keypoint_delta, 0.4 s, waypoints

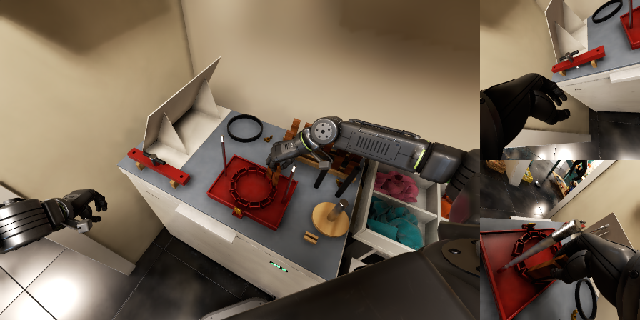R 120 559 399, -3 99 14, -100 -2 -3, 9, tips 13 28 104, 20 49 106, 6 50 106, -9 36 47, -18 35 43. L -363 528 233, 0 100 0, 11 0 -99, 14, tips 12 -26 104, 20 -53 105, 6 -53 106, -9 -33 56, -18 -33 50. Base. Head -17 52. Camera 721, 0 79 61, 100 0 0

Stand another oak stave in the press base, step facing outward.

R499507500491499499509500500t502515495i499492497m499493497r500500500l501499501 L500500500501500495500500504t500501501m500500500r500500500l500500500 B500500500 E501500
